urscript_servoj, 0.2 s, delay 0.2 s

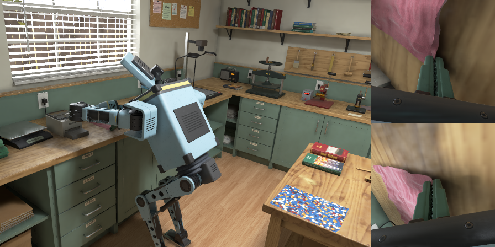R joints 135 37 -109 144 -135 89 21, 451 -137 23, 66 0 -75, -75 1 -66, 2. L joints 126 29 -100 138 45 -97 19, 454 90 21, 66 0 -75, -75 1 -66, 2. Torso joints 280. Base. Camera -915 1332 735, 51 -79 -34, -83 -56 7
servoj([2.3647, 0.6502, -1.9083, 2.5062, -2.3597, 1.5557, 0.3751]) # right
rq_move(250) # right
servoj([2.1988, 0.5056, -1.7413, 2.4150, 0.7771, -1.7015, 0.3292]) # left
rq_move(250) # left
set_torso([0.280])
set_base([0.000, 0.000, 0.0000])

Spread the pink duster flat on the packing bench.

servoj([2.3665, 0.6525, -1.9075, 2.5047, -2.3537, 1.5497, 0.3671]) # right
rq_move(216) # right
servoj([2.1986, 0.5068, -1.7376, 2.4143, 0.7827, -1.6992, 0.3276]) # left
rq_move(231) # left
